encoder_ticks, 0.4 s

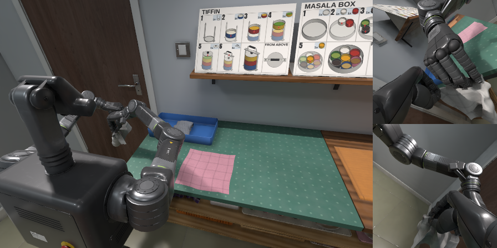R joints 84 -9 -71 52 106 -52 -47, 511 262 916, -3 37 -93, -5 93 37, 0, tips 16 33 124, 22 46 124, 4 46 125, -12 47 122, -28 49 110. L joints 65 41 -30 69 95 -80 -59, 612 264 916, 19 -24 -95, -32 90 -29, 0, tips 15 -36 123, 20 -45 124, 4 -44 124, -13 -47 122, -28 -49 109. Torso joints 216. Base. Camera -196 -424 1509, 78 29 -55, 30 -95 -7
2999,1944,1242,2644,3252,1453,1513,0,16,33,124,22,46,124,4,46,125,-12,47,122,-28,49,110,2785,2509,1710,2833,3128,1138,1375,0,15,-36,123,20,-45,124,4,-44,124,-13,-47,122,-28,-49,109,216,0,0,2048

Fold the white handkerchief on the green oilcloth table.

3011,1913,1232,2565,3312,1454,1442,0,16,48,119,20,37,120,5,41,122,-12,47,122,-28,50,110,2786,2509,1715,2814,3118,1160,1367,0,17,-48,119,20,-37,120,4,-42,122,-13,-47,122,-28,-50,109,216,0,0,2048
